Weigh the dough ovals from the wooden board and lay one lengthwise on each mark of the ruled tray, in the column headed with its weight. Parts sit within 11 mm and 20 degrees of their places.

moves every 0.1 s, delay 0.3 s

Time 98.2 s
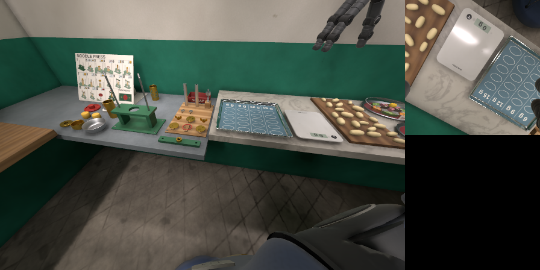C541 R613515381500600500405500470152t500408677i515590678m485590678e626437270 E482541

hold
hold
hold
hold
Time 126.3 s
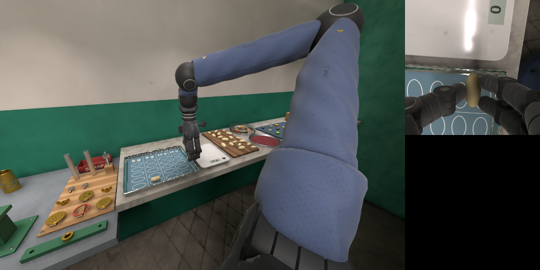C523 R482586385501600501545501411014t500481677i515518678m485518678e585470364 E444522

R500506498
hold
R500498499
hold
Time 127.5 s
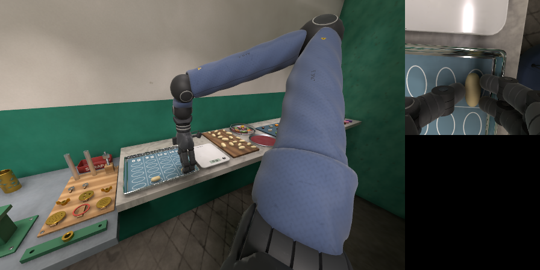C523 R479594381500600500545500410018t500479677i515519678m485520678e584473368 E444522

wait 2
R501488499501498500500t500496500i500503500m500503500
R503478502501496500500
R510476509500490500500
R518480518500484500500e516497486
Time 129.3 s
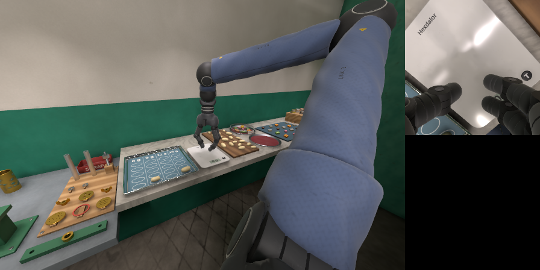C523 R509581413499600500596501472026t500475677i515523678m485523678e600471353 E444522

R525500526501481499500
R525500526501481499500
R525502526501481500500
R525504525501482500500
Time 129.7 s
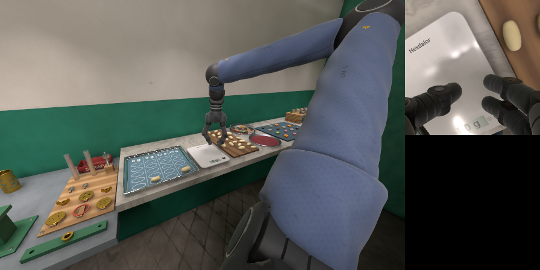C523 R518581424499600499600501496026t500475677i515523678m485523678e600469351 E444522

R522506522501484500500
R517507518501486499500
R510504510501491499500
hold
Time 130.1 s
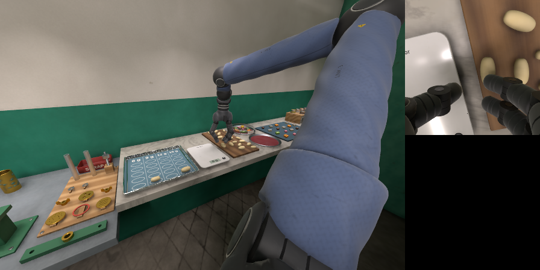C523 R529584435499600499597501523026t500475677i515523678m485523678e599469351 E444522

hold
hold
hold
hold
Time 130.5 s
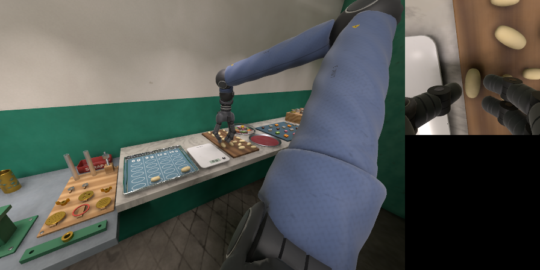C523 R531585438500600500595500531026t500475677i515523678m485523678e598469352 E444522

R499499499
hold
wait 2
R501502498
R501506498
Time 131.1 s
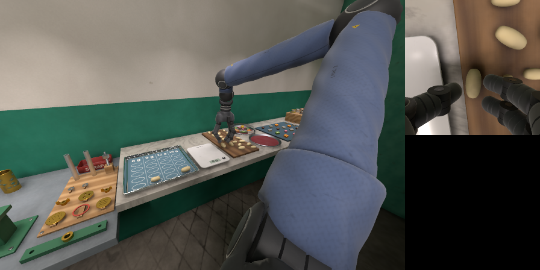C523 R531585438500600500595500530026t500475677i515523678m485523678e598469352 E444522

R501509499
R500511499
R500509498
R500506498
hold
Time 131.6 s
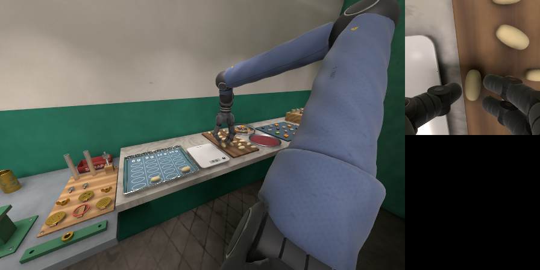C523 R531589438500600500595500530026t500475677i515523678m485523678e599471354 E444522

hold
hold
hold
R501498499
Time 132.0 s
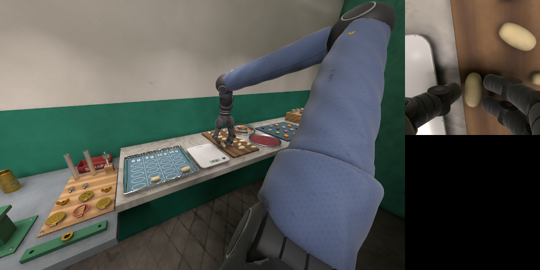C523 R531591437500600500595500530026t500475677i515523678m485523678e599472354 E444522

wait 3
Rt500506500i500494500m500494500
hold
Rt500506500i500494500m500494500
Rt500501500i500498500m500494500
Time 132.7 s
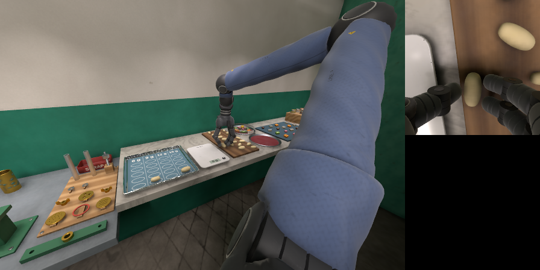C523 R531591438500600500595500530026t500475677i515523678m485523678e599471354 E444522

Rt500504499i500497499m500497499
Rt500505498i500496498
R500493498501502500500t500507497i500495498m500497498
R499483498501503500500t500506498
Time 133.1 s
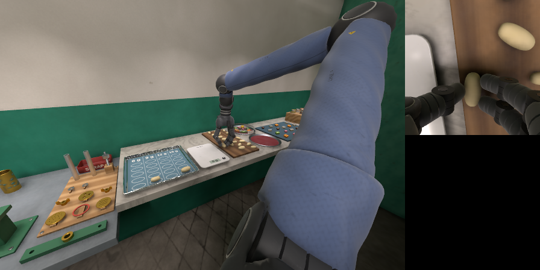C523 R531591438500600500595500530017t500479678i515519679m485518679e599471354 E444522

R494477493500507500500i500496499m500496499
R485478486500513500500
R478483482500517500500
R475488479500519500500
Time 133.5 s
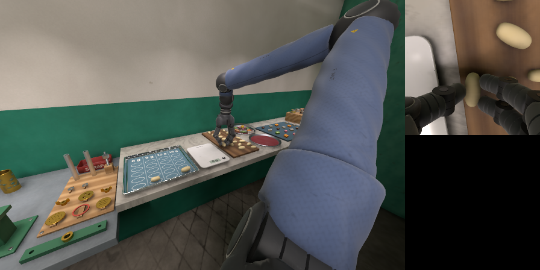C523 R531587437500600501596500527015t500481677i515518678m485518678e599469352 E444522

R474493478499519500500
R474495478499518500500
R473498478500518500500
R473501477500518501500
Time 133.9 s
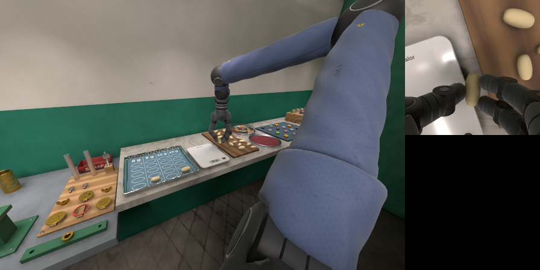C523 R520581429500600501600500498014t500481677i515518678m485517678e598469352 E444522

R476507479500518501500
R480514483500517500500
R486518488499512500500
R494517494499505501500
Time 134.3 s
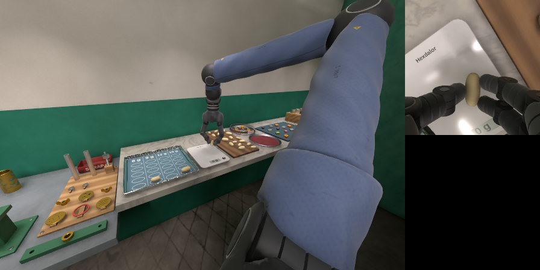C523 R509582420500600501596500471014t500481677i515517678m485517678e597471356 E444522

R499511498500501501500
R501504499
hold
hold
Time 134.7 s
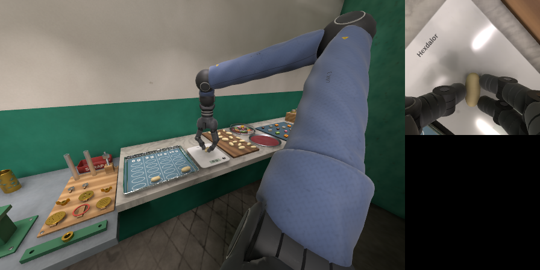C523 R505589417500600500592500461014t500481677i515517678m485517678e597475361 E444522

Rt500503499i500497499m500497499
Rt500501500i500499500m500499500
Rt500499500i500501500m500501500
Rt500498500i500502500m500502500
Rt500497500i500504500m500504500
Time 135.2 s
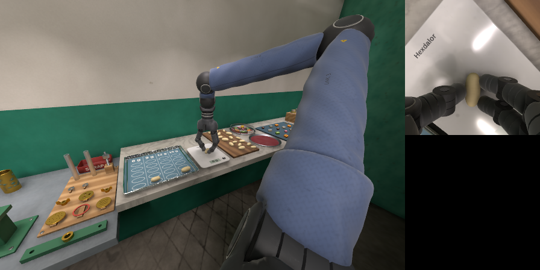C523 R505590417500600500592500461014t500481677i515517678m485517678e597476361 E444522

Rt500496500i500505500m500505500
hold
hold
hold
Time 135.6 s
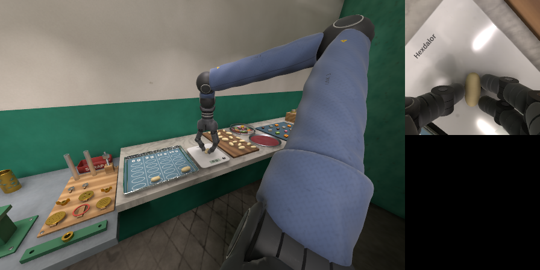C523 R505590417500600500592500461019t500478677i515520678m485520679e597475361 E444522

hold
Rt500500499
Rm500500499
hold
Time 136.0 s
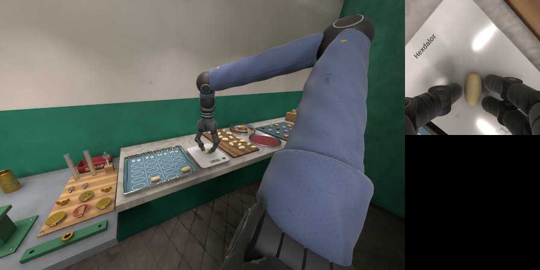C523 R505590417500600500592500461025t500476676i515523679m485523678e597475361 E444522

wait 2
R500500498t500503500i500495499m500496500
Rt500504500i500494499
R500500499t500504500m500496500
Rt500504500i500495500m500496500
Rt500499500i500501500m500496500
Rt500501500i500499500m500499500
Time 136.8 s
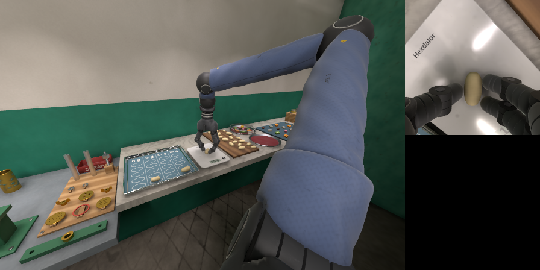C523 R505590417500600500592500461018t500479676i515519678m485520678e597476361 E444522

Rt500503499i500498499m500499499
R500497499500501500500
R499488498500502500500t500504499m500499499
R496479495500504500500
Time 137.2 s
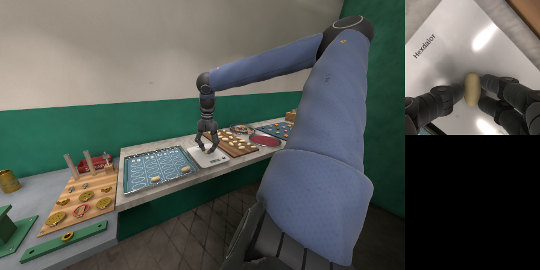C523 R505590417500600500592500461017t500479677i515519678m485518678e597476361 E444522

R486478486500510500500
R476484478500516500500m500498499
R470491473500518500500i500497499
R469495472500518500500
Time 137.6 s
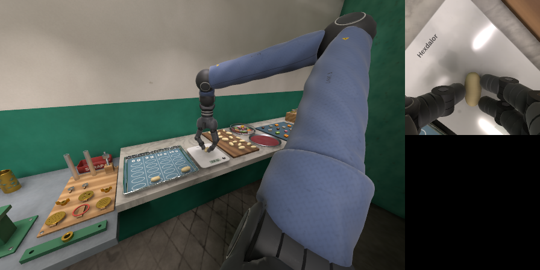C523 R504585416500600500590500456016t500480676i515518678m485519678e596473359 E444522

R469499472500519501500
R469501472499519501500
R469505473499518501500
R470508474500518501500
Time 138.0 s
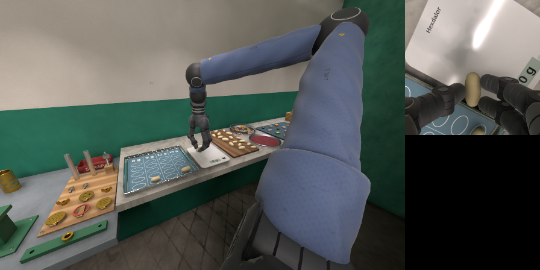C523 R489582404501600501573500431015t500480676i515518678m485518677e590471363 E444522

R474515477500517501500
R480521481499515501500
R489521489499509501500
R497516496
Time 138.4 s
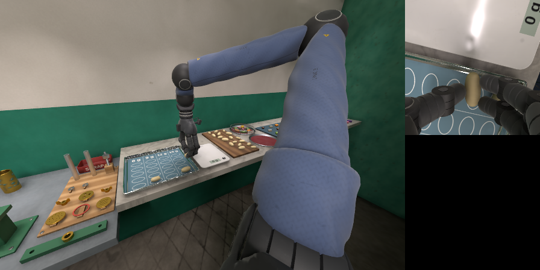C523 R478585394501600501555500416015t500480676i515518678m485518677e581471368 E444522

R500508498
R500501498500500500500
R500498499500500500500
hold
